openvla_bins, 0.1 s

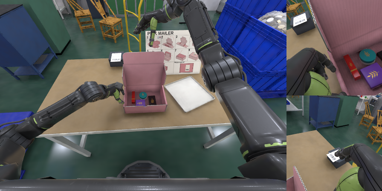R -1 -278 538, -42 68 60, -62 -70 36, 96, tips 15 -14 123, 21 106 124, 4 108 124, -13 109 121, -29 105 102. L -117 10 633, 35 56 75, 3 79 -61, 31, tips 16 -14 124, 16 -75 125, 7 -44 73, -10 -40 64, -22 -39 59. Base. Head 0 52. Camera 1394, 0 -61 -79

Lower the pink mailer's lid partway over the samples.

126 127 139 128 126 128 255 128 128 128 128 128 128 128 128 128 128 128 128 128 128 128 128 128 128 128 128 128 93 128 128 128 128 128 128 128 128 128 128 128 128 128 128 128 128 128 128 128 128
